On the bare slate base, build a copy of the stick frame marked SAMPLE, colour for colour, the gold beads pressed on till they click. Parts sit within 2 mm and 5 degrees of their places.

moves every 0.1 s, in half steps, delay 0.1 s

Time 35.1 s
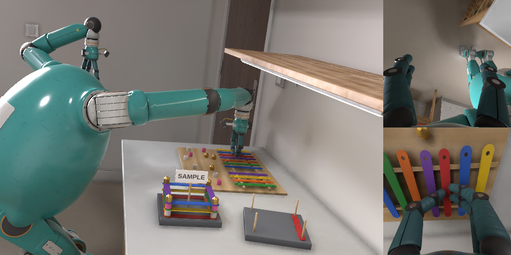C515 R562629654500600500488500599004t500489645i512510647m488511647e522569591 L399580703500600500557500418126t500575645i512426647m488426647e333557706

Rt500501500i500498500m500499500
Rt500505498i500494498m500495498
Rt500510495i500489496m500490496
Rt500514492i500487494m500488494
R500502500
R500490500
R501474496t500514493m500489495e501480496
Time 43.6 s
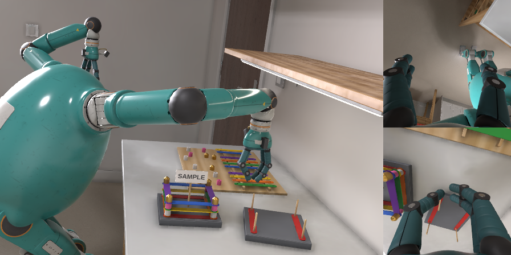C515 R561613546500600500592500540008t500487645i512512646m488513646e506554494 L399580703500600500557500418126t500575645i512426647m488426647e333557706

R502512591500462500500
R502512593500462500500e544494562
R504512593500464500500e540494564
R504510591502464500500e538496567
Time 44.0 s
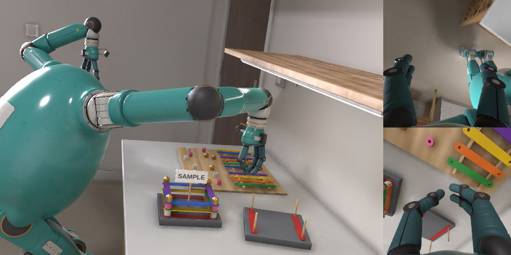C515 R562616567499600500576501564008t500487645i512512646m488513646e517553506 L399580703500600500557500418126t500575645i512426647m488426647e333557706

R504512593502462500500
R502510593500462498500
R502512593500462500500
R502512591500462500500
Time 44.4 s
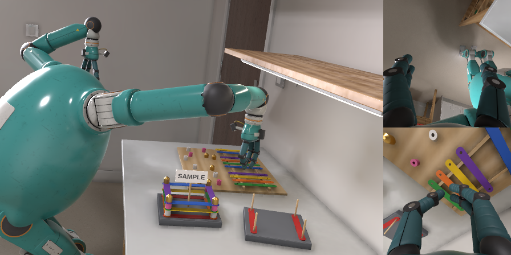C515 R562618587500600500555500583008t500487645i512512646m488513646e525553522 L399580703500600500557500418126t500575645i512426647m488426647e333558706

R504512593502464500500
R504512591502464498500e516506581
R502512591500462498500e511506586
R502510593500462498500e507512588
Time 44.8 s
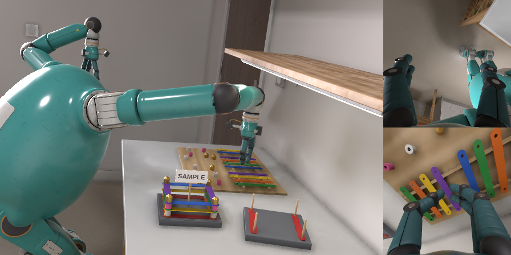C515 R563621608499600500529500596008t500487645i512512646m488513646e530555540 L399580703500600500557500418126t500575645i512426647m488426647e333557706

R502512591502464500500e503518587
R505512589502466500500e497518588
R503510575500470498500
R502506561500476498500
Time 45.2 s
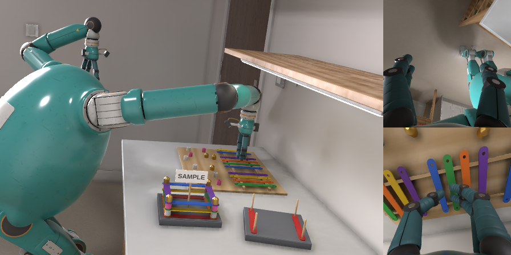C515 R564623628499600500502500600008t500487645i512512646m488513646e531559560 L399580703500600500557500418126t500575645i512426647m488426647e333557706

R501504538500484500500
R500502518500492500500
hold
hold
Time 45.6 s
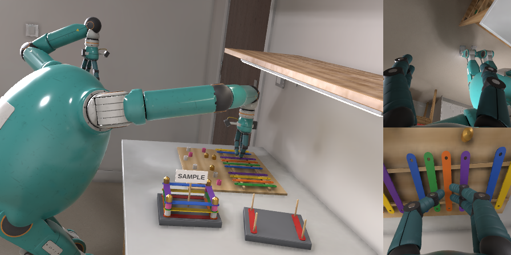C515 R564624637499600500489500599008t500487645i512512646m488513646e529561571 L399580703500600500557500418126t500575645i512426647m488426647e333557706

hold
hold
hold
R502514502
R501526504
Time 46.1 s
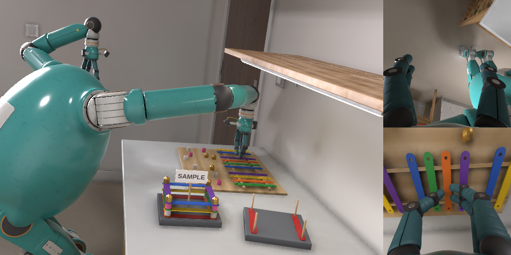C515 R564624637500600500489500599008t500487645i512512646m488513646e529561571 L399580703500600500557500418126t500575645i512426647m488426647e333557706

R499528504
R500520502
hold
hold
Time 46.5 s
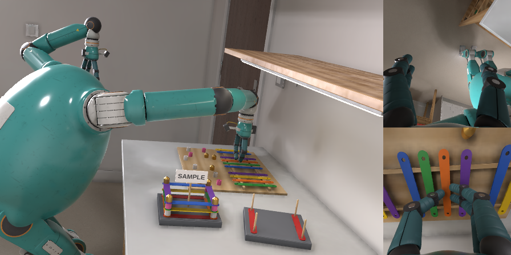C515 R564630638500600500489500599008t500487645i512512646m488513646e530564572 L399580703500600500557500418126t500575645i512426647m488426647e333557706

hold
Rt500503500i500496500m500497500
R500502500t500504500m500496500
Ri500495500m500496500
Rt500504500i500501500m500501500
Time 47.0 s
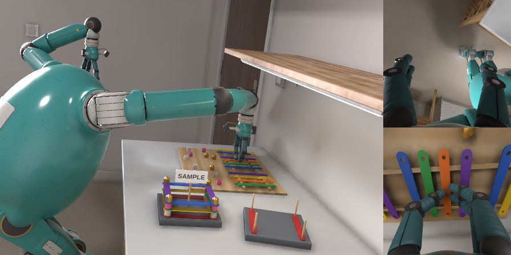C515 R564630638500600500489500599004t500489645i512510647m488511647e530564571 L399580703500600500557500418126t500575645i512426647m488426647e333557706

Rt500504500m500501500
Rt500504500
Rt500501499i500497499m500498499
Rt500506497i500492498m500493498
Rt500511494i500488496m500489496
Rt500513493i500488495m500489496
R500502498
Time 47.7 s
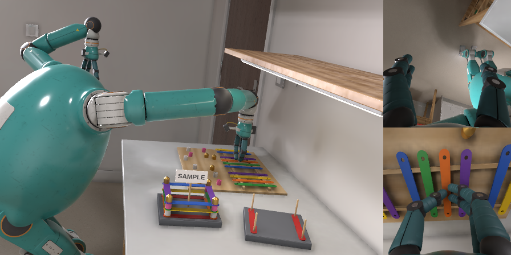C515 R564629638500600500489500599001t500491645i512509646m488509646e530564571 L399580703500600500557500418126t500575645i512426647m488426647e333557706

R500490498
R501474496
R503458480
R504454456e506466452 Le500500500
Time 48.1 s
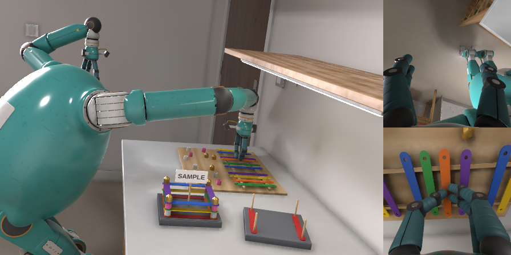C515 R564627638500600500489500599001t500491645i512509646m488509646e530563571 L399580703500600500557500418126t500575645i512426647m488426647e333557706

R505468428502502500500
R506486406500504500500
R508494394500506500500
R508494394
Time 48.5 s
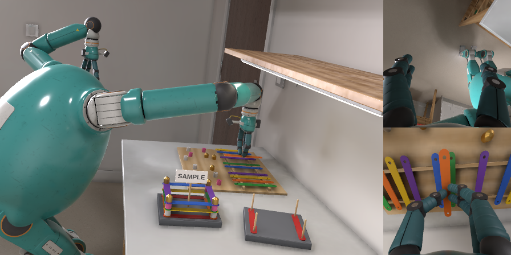C515 R565620623500600500490500600001t500491645i512509646m488509646e531557555 L399580703500600500557500418126t500575645i512426647m488426647e333557706

R508494394500504502500e490488406
R508494394498506502500e483488411
R507494396e479492415
R508494394500504500500e475496414
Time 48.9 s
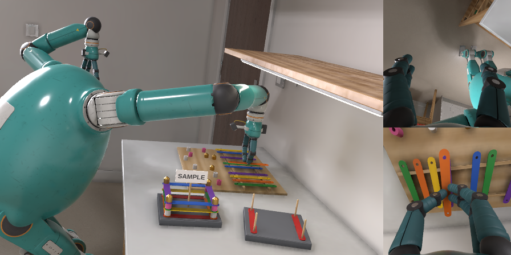C515 R567619599500600501494499600001t500491645i512509646m488509646e529555534 L399580703500600500557500418126t500575645i512426647m488426647e333557706

R508492394500506500500e470496418
R507492396e469496427
R507490396500504502500
R507488396500506502500
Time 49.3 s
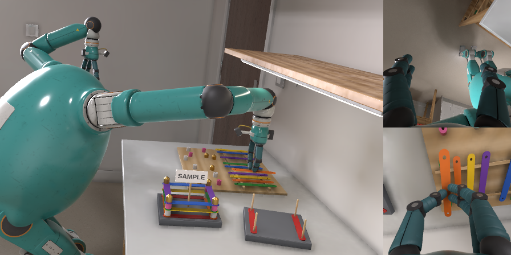C515 R568617576500600501497499600001t500491645i512509646m488509646e522554516 L399580703500600500557500418126t500575645i512426647m488426647e333557706

R509486396
R509486396498504500500
R507486396498506500500
R507488396
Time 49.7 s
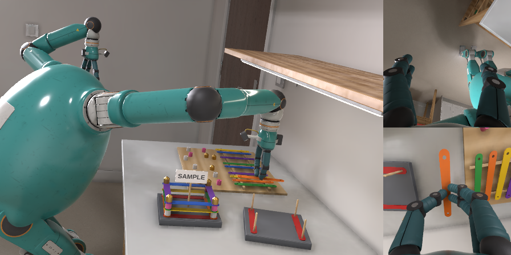C515 R570614553500600501501499600001t500491645i512509646m488509646e514554502 L399580703500600500557500418126t500575645i512426647m488426647e333557706

R509492396500504500500
R509498396500506500500
R508500394
R509500396500504500500
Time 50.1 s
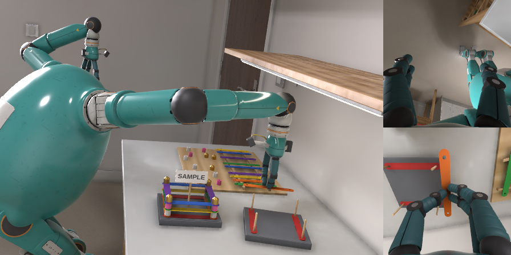C515 R572613529500600501505499600001t500491645i512509646m488509646e505554493 L399580703500600500557500418126t500575645i512426647m488426647e333557706

R508502402500506500500
R508502408
R506502422498502500500e487506488
R503502442498502500500
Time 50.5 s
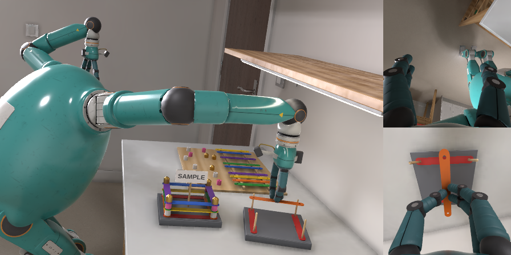C515 R573613507499600501508499600001t500491645i512509646m488509646e500554489 L399580703500600500557500418126t500575645i512426647m488426647e333557706

R502500468
R502500484
hold
hold
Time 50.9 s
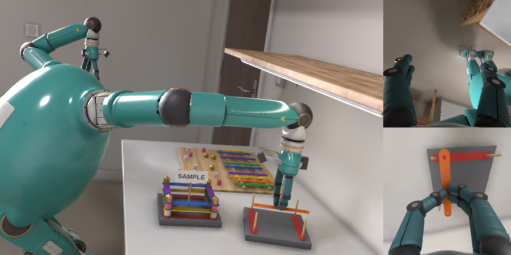C515 R574613498500600501509499600001t500491645i512509646m488509646e499555488 L399580703500600500557500418126t500575645i512426647m488426647e333557706

R500500500
hold
R500500500500502500500
hold
hold
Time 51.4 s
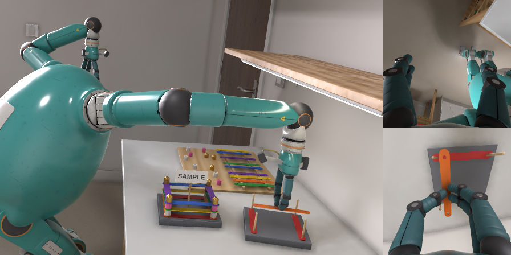C515 R574613498500600500509500600001t500491645i512509646m488509646e499555488 L399580703500600500557500418126t500575645i512426647m488426647e333557706

R497502490
R497504477500500498500
R497506475
R497506479
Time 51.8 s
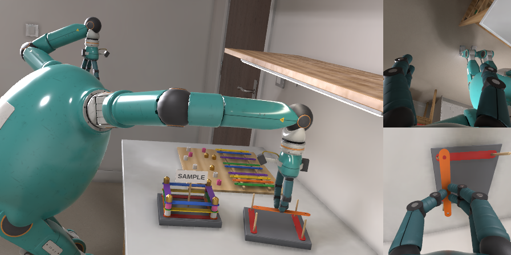C515 R574613495500600501509499600001t500491645i512509646m488509646e498555487 L399580703500600500557500418126t500575645i512426647m488426647e333557706

R498508488
R499510494
R500512498
R500516500
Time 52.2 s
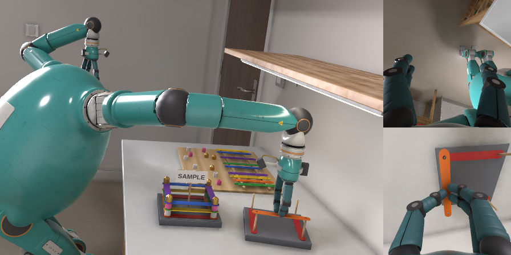C515 R573615493500600501509499600001t500491645i512509646m488509646e498555486 L399580703500600500557500418126t500575645i512426647m488426647e333557706

R500524502
R500534502
R500540500
R500540500
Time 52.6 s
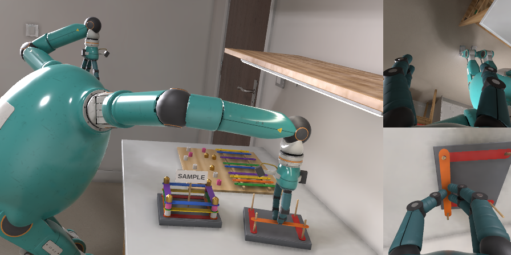C515 R573622493500600500509500600001t500491645i512509646m488509646e498555487 L399580703500600500557500418126t500575645i512426647m488426647e333557706

R500534500500502500500
R500526500
R500514502
hold
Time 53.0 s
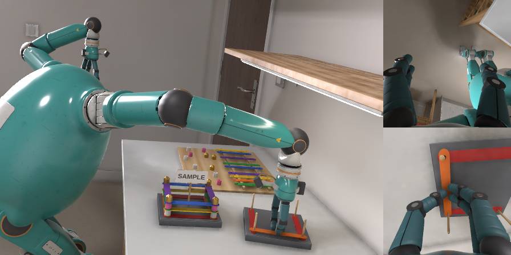C515 R573628493500600500510500599001t500491645i512509646m488509646e499555487 L399580703500600500557500418126t500575645i512426647m488426647e333557706

R500500500
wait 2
Rt500509496i500492497m500493497
Rt500502499i500498499m500499499
Rt500496500i500503500m500503500
Rt500495500
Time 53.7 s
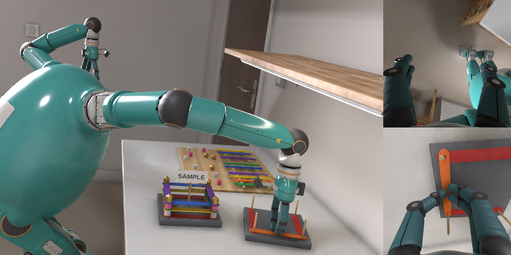C515 R573628493500600500510500599001t500491645i512509646m488509646e499555487 L399580703500600500557500418126t500575645i512426647m488426647e333557706

Ri500504501m500503501
Ri500502500
Ri500501500
R500498500
R500486500t500501500
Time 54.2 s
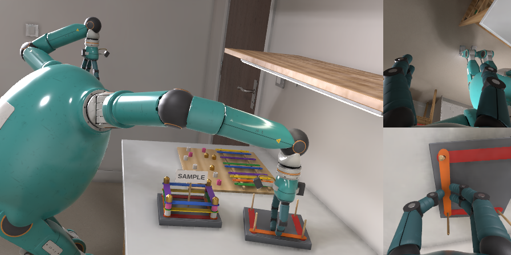C515 R573628493500600500510500599008t500486645i512512646m488512647e499555487 L399580703500600500557500418126t500575645i512426647m488426647e333557706

R500468500
R500446500
R499434504
R499440526500498500500
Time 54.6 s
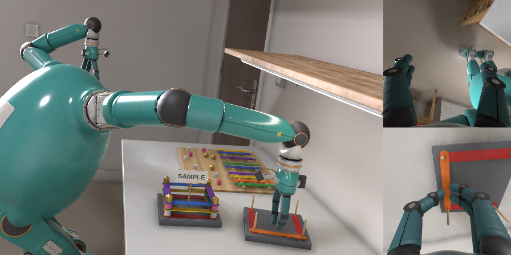C515 R573622493500600500510500599008t500487645i512512646m488512647e498555487 L399580703500600500557500418126t500575645i512426647m488426647e333557706

R499458552500496500500
R498480578500494500500
R495496598500494502500
R494502608500494502500
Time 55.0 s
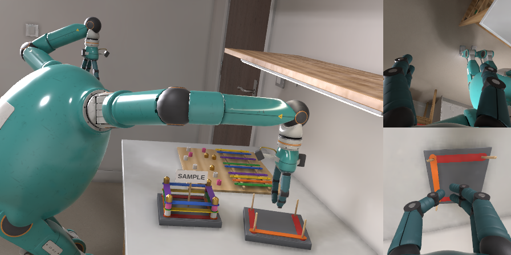C515 R573612504501600501507499600008t500487645i512512646m488512647e498554487 L399580703500600500557500418126t500575645i512426647m488426647e333557706

R494502608500492500500
R494502606500492500500
R496502606500494500500
R496510606500494500500
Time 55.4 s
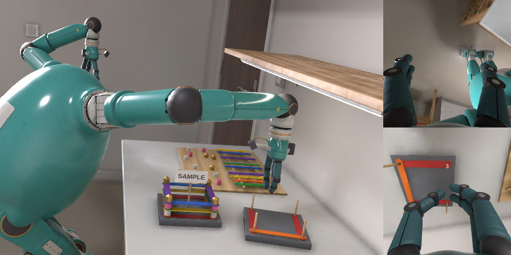C515 R572612528500600500502500600008t500487645i512512646m488512647e505554492 L399580703500600500557500418126t500575645i512426647m488426647e333557706

R495518604502494500500
R495524602502492500500
R495526602502492500500e540498553
R495526604500494500500
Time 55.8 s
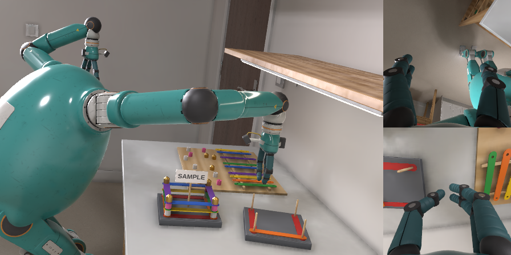C515 R571616551500600500497500600008t500487645i512512646m488512647e513555501 L399580703500600500557500418126t500575645i512426647m488426647e333557706

R495522604500494500500
R495526598500494500500
R496522592502494500500
R496516576502494500500
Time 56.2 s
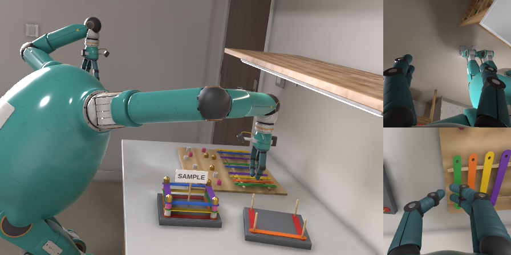C515 R570621574500600499492501600008t500487645i512512646m488512647e522555516 L399580703500600500557500418126t500575645i512426647m488426647e333558706

R497514556
R498510532500498500500
R500504516
R501500506
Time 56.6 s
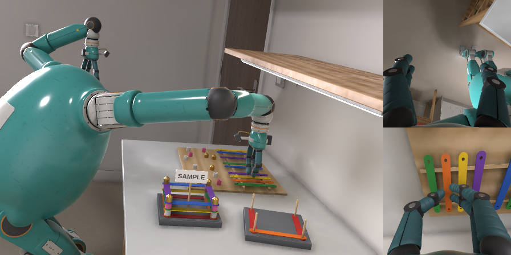C515 R569624587500600500489500599008t500487645i512512646m488512647e527557525 L399580703500600500557500418126t500575645i512426647m488426647e333558706

hold
hold
hold
hold
R504512499500498500500
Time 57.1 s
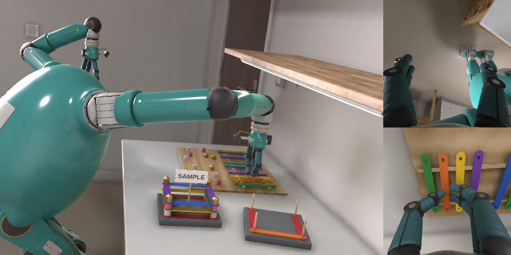C515 R569624588500600500489500599008t500487645i512512646m488512647e527557526 L399580703500600500557500418126t500575645i512426647m488426647e333558706

R506524497
R504526497
R502522498
hold
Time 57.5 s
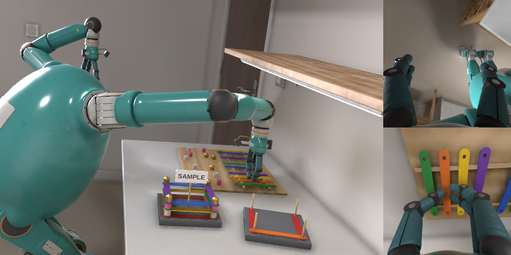C515 R570629587500600500488500599008t500487645i512512646m488512647e527559526 L399580703500600500557500418126t500575645i512426647m488426647e333558706

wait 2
Rt500499501
Rt500503500i500496500m500495499
Rt500504500i500495500
R500502500t500505500m500495500
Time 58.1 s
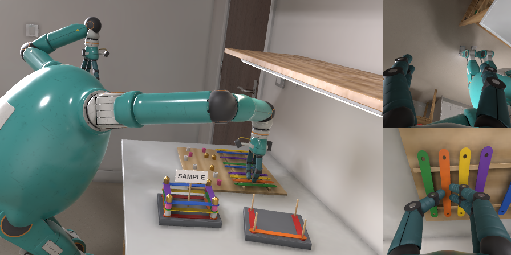C515 R570630587500600500488500599005t500488645i512511647m488511647e528559526 L399580703500600500557500418126t500575645i512426647m488426647e333558706

Rt500505500i500495500m500495500
Rt500502500i500495500m500496500
Rt500505497i500496498m500496498
Rt500510495i500492496m500493496
Rt500515492i500489494m500489494
R500502498
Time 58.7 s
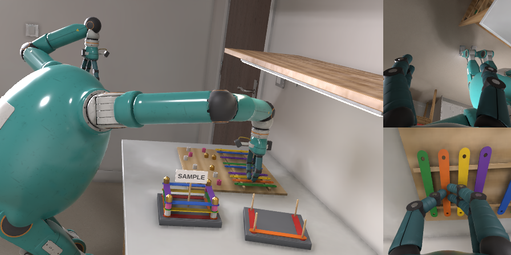C515 R570629587500600500488500599000t500490646i512508647m488508647e528559526 L399580703500600500557500418126t500575645i512426647m488426647e333558706

R500490498m500489495
R501472496
R503456480e490478485
R504452456500504500500
R507462426500508500500
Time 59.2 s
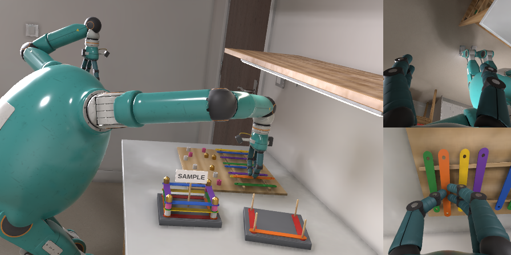C515 R571624585500600500488500599000t500490646i512508647m488508647e527557524 L399580703500600500557500418126t500575645i512426647m488426647e333558706

R512478405500510500500
R513484395500512500500
R511484397500512500500
R511482395500512500500
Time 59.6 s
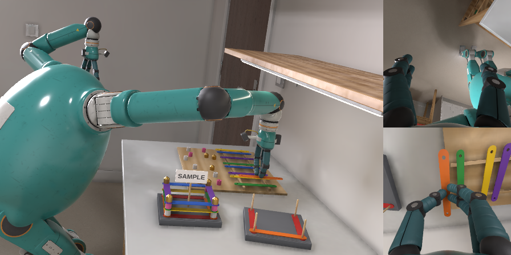C515 R573618566500600500495500600000t500490646i512508647m488508647e520555511 L399580703500600500557500418126t500575645i512426647m488426647e333557706

R513480397500512500500
R513482399498512500500
R510486408498510500500
R510492425500508500500
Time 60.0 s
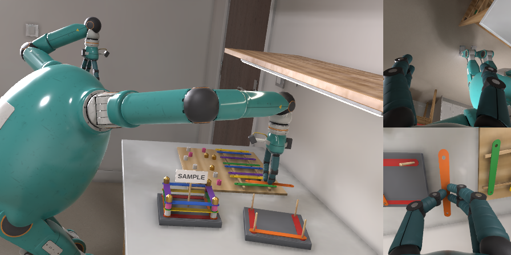C515 R575614543500600501505499600000t500490646i512508647m488508647e512555500 L399580703500600500557500418126t500575645i512426647m488426647e333557706

R507496442500506500500
R505500464
R502500482498502500500
hold
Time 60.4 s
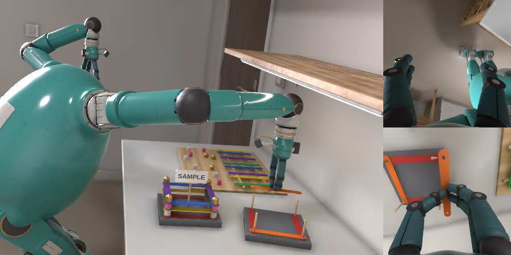C515 R577613530500600501509499600000t500490646i512508647m488508647e509554496 L399580703500600500557500418126t500575645i512426647m488426647e333557706

hold
hold
hold
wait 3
R498504488
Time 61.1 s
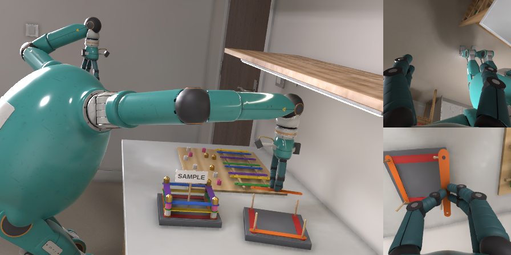C515 R577613529500600500510500600000t500490646i512508647m488508647e509554496 L399580703500600500557500418126t500575645i512426647m488426647e333557706

R497508477
R497508477
R498508486500498502500
R499512494
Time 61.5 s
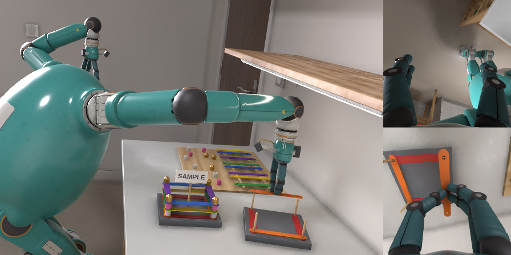C515 R576614525500600500509500600000t500490646i512508647m488508647e507555495 L399580703500600500557500418126t500575645i512426647m488426647e333557706

R500516500500500500500
R500522502
R500530500
R500538500
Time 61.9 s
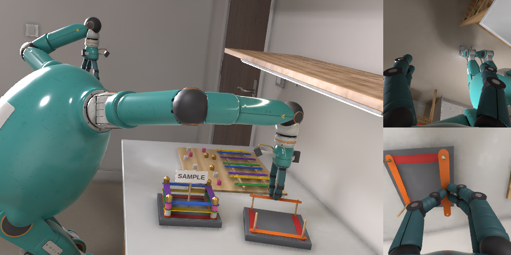C515 R576618525500600500509500600000t500490646i512508647m488508647e507555494 L399580703500600500557500418126t500575645i512426647m488426647e333557706

R500544500
R500540500
R500532500
R500516500
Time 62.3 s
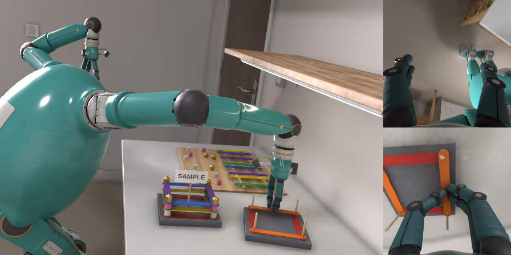C515 R576627525500600500509500600000t500490646i512508647m488508647e508556495 L399580703500600500557500418126t500575645i512426647m488426647e333557706

hold
R500500500
hold
Ri500489495
Rt500509495i500494496m500494496
Rt500499499i500503499m500503499
Rt500491500i500509500m500509500
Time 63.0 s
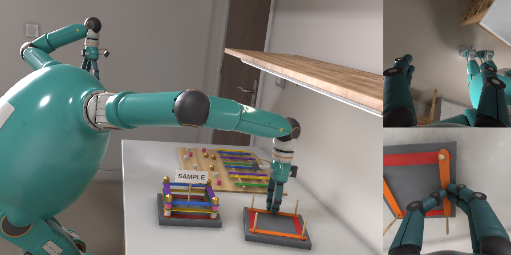C515 R576628525500600500509500600000t500490645i512508647m488508647e508556495 L399580703500600500557500418126t500575645i512426647m488426647e333557706

Rt500490501i500510501m500510501
Rt500491501
Rt500496500i500504500
hold
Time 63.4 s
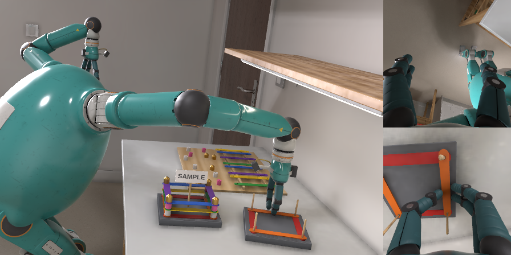C515 R576628525500600500509500600017t500482646i512517647m488517647e508556495 L399580703500600500557500418126t500575645i512426647m488426647e333557706

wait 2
R500498500
R500486500
R500470500
R500450500
